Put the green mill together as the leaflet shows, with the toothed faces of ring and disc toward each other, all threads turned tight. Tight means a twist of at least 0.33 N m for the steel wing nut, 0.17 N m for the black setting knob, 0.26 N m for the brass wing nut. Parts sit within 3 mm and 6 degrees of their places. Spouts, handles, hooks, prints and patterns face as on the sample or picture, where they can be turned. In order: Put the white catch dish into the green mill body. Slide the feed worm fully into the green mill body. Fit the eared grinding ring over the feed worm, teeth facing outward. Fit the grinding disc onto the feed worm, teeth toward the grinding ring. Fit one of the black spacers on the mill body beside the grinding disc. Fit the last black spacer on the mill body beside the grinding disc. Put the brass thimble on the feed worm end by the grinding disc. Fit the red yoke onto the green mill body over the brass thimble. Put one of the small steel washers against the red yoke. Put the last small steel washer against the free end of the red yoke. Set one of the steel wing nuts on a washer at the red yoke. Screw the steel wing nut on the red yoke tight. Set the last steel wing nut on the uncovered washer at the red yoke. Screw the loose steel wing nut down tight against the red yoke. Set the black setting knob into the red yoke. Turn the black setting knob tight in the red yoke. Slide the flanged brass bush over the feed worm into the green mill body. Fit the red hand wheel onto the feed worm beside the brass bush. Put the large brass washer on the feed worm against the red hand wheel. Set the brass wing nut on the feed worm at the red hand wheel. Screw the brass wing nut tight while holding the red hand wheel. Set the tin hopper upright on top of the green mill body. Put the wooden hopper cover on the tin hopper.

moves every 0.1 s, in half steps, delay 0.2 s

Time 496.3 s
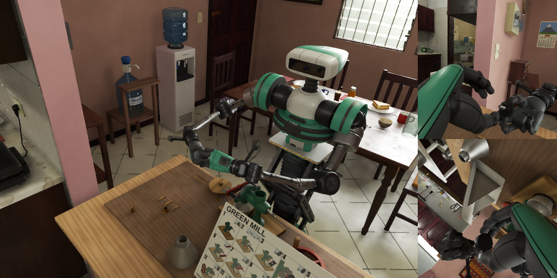C531 R499684518539448424510584447025t515527624i524566625m507568625r490542556l478542551e529685638 L508675503462552576585552508030t515476625i523431626m506430626r490460566l479461560e623689485

hold
R503486516506498502500
R502470538512494505500
R501452564518492509500
R502442580525490511500
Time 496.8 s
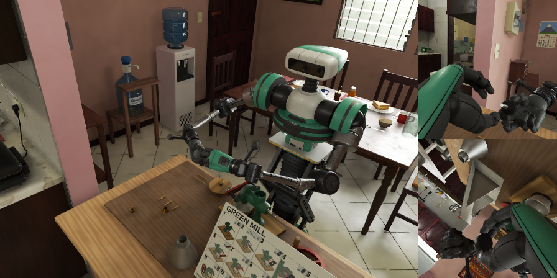C531 R499681522541451423510586451025t515527624i524566625m507568626r490542556l478542551e528681642 L507675503462552576585552508030t515476625i523431626m506430626r490460566l479461560e623689485

R506434586527486513500e499410560
R508432586529484513500e508432548
R506432586529486513500t502516496i498491497m499492497r500501500
R504432588529486513500
R504428590529486513500
